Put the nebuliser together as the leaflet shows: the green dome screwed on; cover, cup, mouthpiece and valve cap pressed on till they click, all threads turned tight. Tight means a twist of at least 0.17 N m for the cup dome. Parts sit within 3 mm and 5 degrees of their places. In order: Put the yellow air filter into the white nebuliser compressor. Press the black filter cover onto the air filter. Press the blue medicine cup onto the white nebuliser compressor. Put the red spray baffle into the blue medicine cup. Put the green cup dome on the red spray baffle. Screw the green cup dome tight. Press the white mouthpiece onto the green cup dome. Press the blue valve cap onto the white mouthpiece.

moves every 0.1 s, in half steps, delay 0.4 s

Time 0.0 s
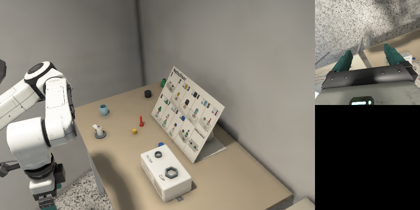C536 R424655367500600500475500597094e405608446

hold
B501500501
B503501502
B506502504
B510503506
B513504508
B516505510
B519507511
B522508513
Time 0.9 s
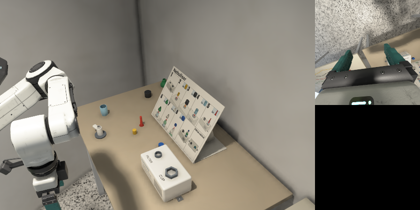C536 R425655369500600500474500597094e405608448

B525508516
B527509517
R500500500 B529510518
B532510520
B534511521
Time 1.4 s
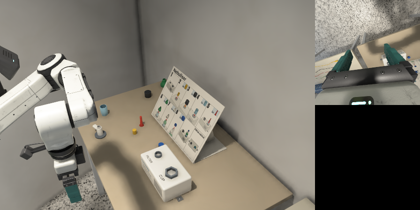C536 R435655385500600500469500595094e412608463

B535512522
B537513523
B538513524
B539513524
B540514525
